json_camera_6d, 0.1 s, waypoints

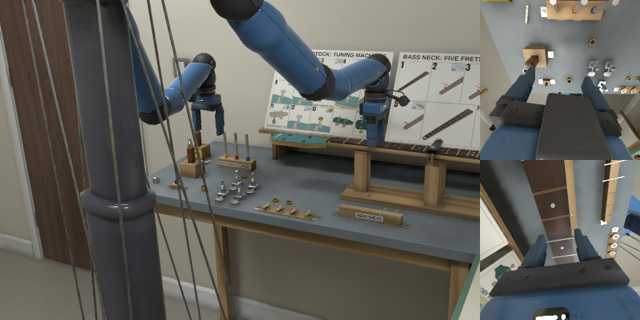R 408 -60 1774, 5 94 32, -50 31 -81, 55. L -107 -105 2014, 5 94 33, 77 17 -62, 94. Base. Camera 734, -6 -94 -33
{"right": {"position": [0.408, -0.060, 1.774], "rotation": [0.867, 0.119, -0.484, -0.496, 0.307, -0.813], "gripper": 0.055}, "left": {"position": [-0.107, -0.105, 2.014], "rotation": [0.640, -0.285, 0.713, 0.766, 0.171, -0.620], "gripper": 0.094}, "base": [0.000, 0.000, 0.000]}

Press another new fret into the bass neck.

{"right": {"position": [0.409, -0.045, 1.779], "rotation": [0.867, 0.117, -0.485, -0.496, 0.309, -0.812], "gripper": 0.044}, "left": {"position": [-0.107, -0.106, 2.014], "rotation": [0.640, -0.285, 0.713, 0.766, 0.171, -0.620], "gripper": 0.094}, "base": [0.000, 0.000, 0.000]}
